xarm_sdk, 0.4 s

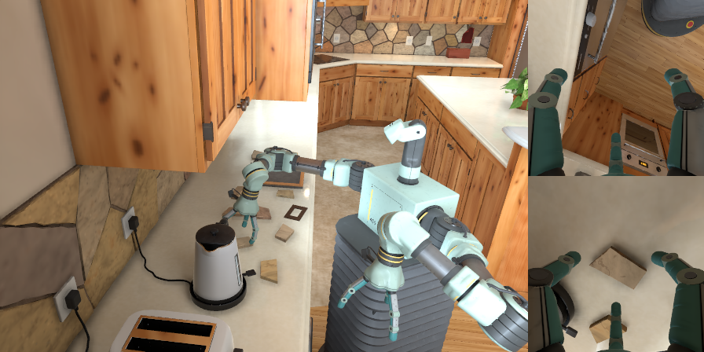R 524 -269 58, 25 -3 -97, -96 9 -25, 111, tips 0 -64 147, 55 32 147, -55 32 147. L 362 320 148, 17 5 -98, -89 -42 -18, 142, tips 0 82 147, 71 -41 147, -71 -41 147. Base. Camera 901 911 891, -33 -83 -44, -93 37 1
right.set_servo_cartesian([523.6, -269.1, 57.6, -165.4, -0.2, -95.3])
right.set_gripper_position(666)
right.move_thumb(0.0, -63.6, 147.0)
right.move_index(55.1, 32.0, 146.9)
right.move_middle(-55.0, 32.0, 146.7)
left.set_servo_cartesian([362.5, 320.0, 147.5, -169.7, -1.6, -64.8])
left.set_gripper_position(850)
left.move_thumb(0.0, 82.0, 146.6)
left.move_index(71.1, -41.0, 146.6)
left.move_middle(-71.1, -41.0, 146.5)
base.move(0.0, 0.0, 0.0)

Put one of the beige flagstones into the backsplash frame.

right.set_servo_cartesian([525.0, -269.1, 19.5, -180.3, -0.3, -95.2])
right.set_gripper_position(586)
right.move_thumb(0.0, -58.6, 146.9)
right.move_index(49.2, 28.9, 146.9)
right.move_middle(-48.1, 27.4, 146.7)
left.set_servo_cartesian([363.3, 320.3, 147.2, -169.7, -1.6, -64.8])
left.move_index(71.1, -41.0, 146.5)
